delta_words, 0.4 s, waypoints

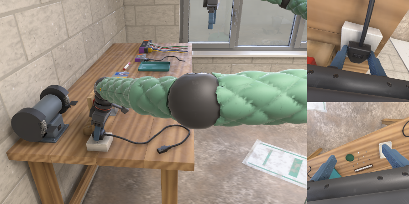R 274 253 1262, 0 100 0, -30 0 -95, 110. L -244 591 854, -26 96 0, -12 -3 -99, 48. Camera 647, -2 47 88, 100 4 0

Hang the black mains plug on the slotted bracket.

R away 1 L right 1 up 11 away 5 tipaway 1 close 10
